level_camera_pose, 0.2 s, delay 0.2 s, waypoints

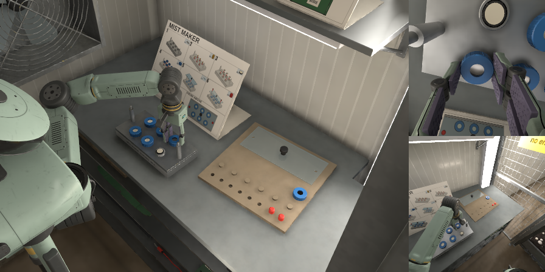R -105 1007 986, 0 100 1, -87 0 49, 42. Camera 1074, 0 71 70, 100 0 0
R474752496500600501413500549042

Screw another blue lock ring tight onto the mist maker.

R474752496500600500453500588053
